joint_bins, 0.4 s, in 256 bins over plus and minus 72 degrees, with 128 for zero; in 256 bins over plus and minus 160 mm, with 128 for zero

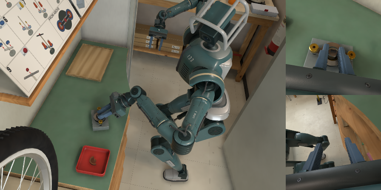R joints 26 108 -30 137 -26 47 -76, 290 -198 91, 9 81 -57, 99 -10 1, 50. L joints 81 73 -84 126 -146 73 78, 515 340 52, 78 23 -59, 28 -96 0, 21. Torso joints 278. Base. Camera 361 1105 1009, -2 -70 -72, -99 -8 11

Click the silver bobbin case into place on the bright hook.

129 129 126 128 129 128 126 115 131 128 131 129 133 131 125 0 128 128 128 128
